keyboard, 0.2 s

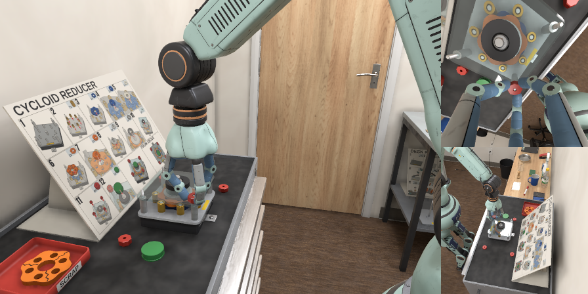R -52 332 575, 1 100 0, 97 -1 -23, 18, tips 0 -17 145, 17 6 145, -11 12 145. Base. Camera 1380, 0 37 93, 100 0 0

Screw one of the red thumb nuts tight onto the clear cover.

> x14 thumb 0 -16 10 index 24 6 16 middle -16 16 15
